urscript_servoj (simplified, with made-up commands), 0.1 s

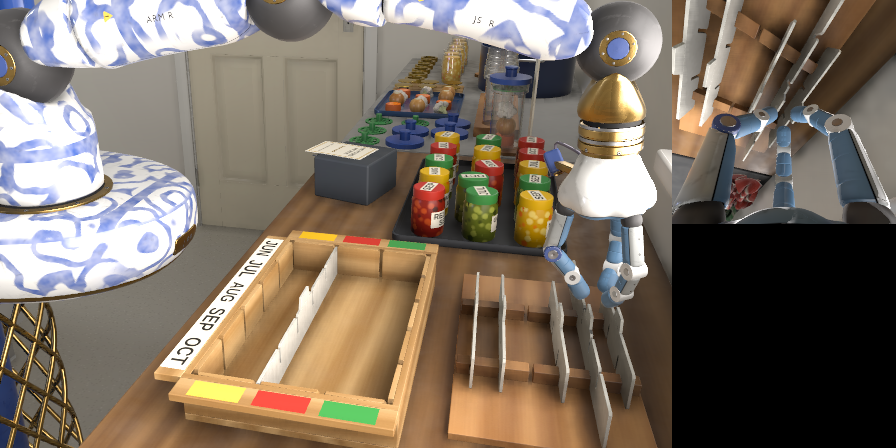R joints -3 71 -18 33 17 73 -8, 733 -20 91, 8 -1 -100, 100 2 8, 18, tips 0 -17 146, 15 9 147, -15 8 147. Torso joints 581. Base. Camera 611 -691 427, -22 89 -39, 97 24 0
servoj([-0.0568, 1.2390, -0.3062, 0.5764, 0.2994, 1.2671, -0.1336])
rq_move(222)
set_thumb([0.000, -0.017, 0.146])
set_index([0.015, 0.009, 0.147])
set_middle([-0.015, 0.008, 0.147])
set_torso([0.581])
set_base([0.000, 0.000, 0.0000])

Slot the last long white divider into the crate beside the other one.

servoj([-0.0575, 1.2452, -0.3041, 0.5869, 0.3002, 1.2487, -0.1357])
rq_move(221)
set_index([0.016, 0.008, 0.147])
set_base([0.000, 0.000, -0.0001])
